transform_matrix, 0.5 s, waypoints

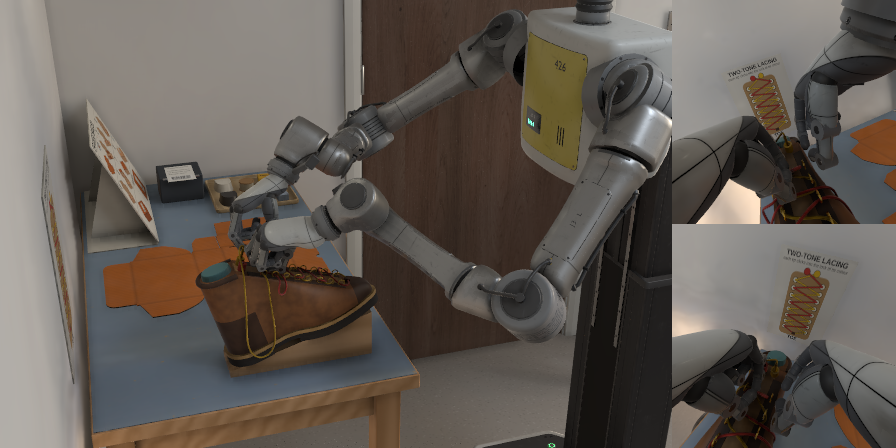R 696 -38 217, 4 36 -93, 100 1 5, 4, tips 17 36 122, 19 65 123, 7 47 80, -11 43 71. L 695 7 203, 33 -31 -89, -94 -1 -34, 0, tips 18 -43 122, 20 -56 124, 7 -48 70, -11 -45 63. Base. Camera 941 1406 935, -24 -88 -41, -96 27 -2
right matrix: -0.024 0.999 0.042 0.696 0.933 0.008 0.360 -0.038 0.360 0.048 -0.932 0.217; gripper: 0.004; thumb: 0.017 0.036 0.122; index: 0.019 0.065 0.123; middle: 0.007 0.047 0.080; ring: -0.011 0.043 0.071
left matrix: -0.097 -0.940 0.326 0.695 -0.949 -0.012 -0.315 0.007 0.300 -0.340 -0.891 0.203; gripper: 0.000; thumb: 0.018 -0.043 0.122; index: 0.020 -0.056 0.124; middle: 0.007 -0.048 0.070; ring: -0.011 -0.045 0.063
base: 0.000 0.000 0.000

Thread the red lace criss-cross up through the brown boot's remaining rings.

right matrix: -0.046 0.998 0.033 0.696 0.920 0.029 0.391 -0.035 0.389 0.048 -0.920 0.209; gripper: 0.005; thumb: 0.018 0.036 0.122; index: 0.019 0.066 0.124
left matrix: -0.062 -0.899 0.434 0.696 -0.963 -0.061 -0.262 -0.002 0.262 -0.434 -0.862 0.205; thumb: 0.018 -0.048 0.120; index: 0.020 -0.052 0.122; ring: -0.010 -0.046 0.063
base: 0.000 0.000 -0.001
